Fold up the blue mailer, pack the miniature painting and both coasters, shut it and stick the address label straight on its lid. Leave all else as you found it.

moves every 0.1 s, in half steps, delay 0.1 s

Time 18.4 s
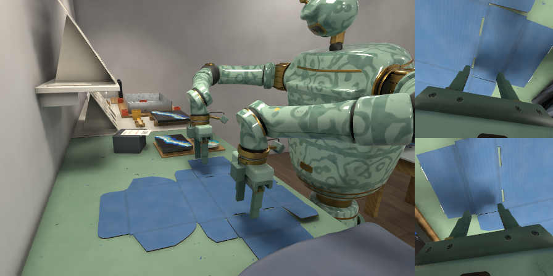C517 R488590463503600494537493407060e501521536 L520590385498600507537507407060e579522343

R454544496 L464542470
R480544498 L484542488
R496532500 L496532498
R500516500 L500516502
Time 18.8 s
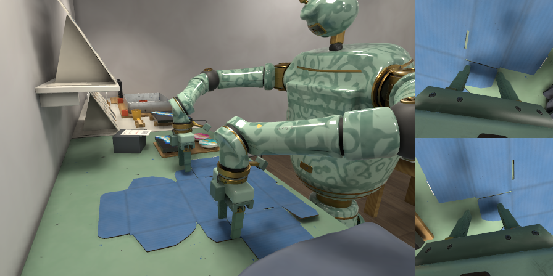C517 R479598463503600494537493407060e500527533 L512597379498600507537507407060e576526345

L502510502
hold
hold
R502488500 L502492500
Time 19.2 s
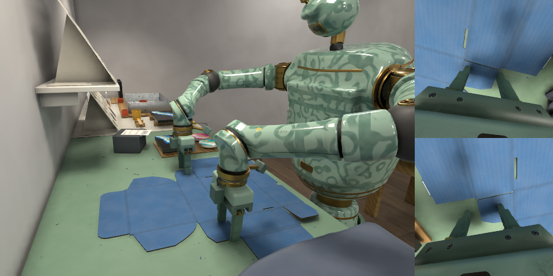C517 R479598463502600494537494407060e500527532 L512598379497600506537506407060e576526345

R502476498 L500478498
R508480490498504500500 L496482488502502500500
R514498486500506500500 L494500480502506500500
R510516490 L494518484
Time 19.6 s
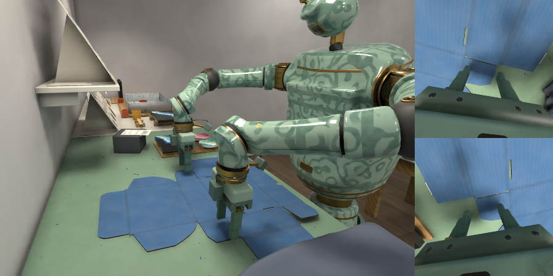C517 R480596461502600494535493406060e500525532 L511596377498600507534507406060e577526345

R504522496 L498524494
R502514500 L500514500
hold
L502506502500500500500
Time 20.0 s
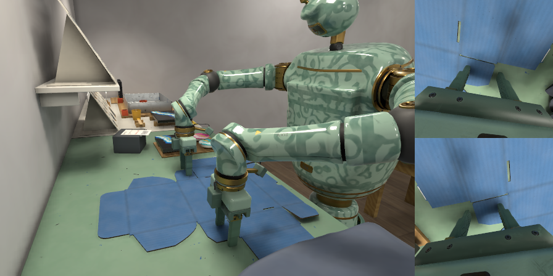C517 R480598460502600494535494406060e500526531 L511598376498600506534507406060e576527345

hold
hold
R504504494 L498504508
R506502488 L496502514
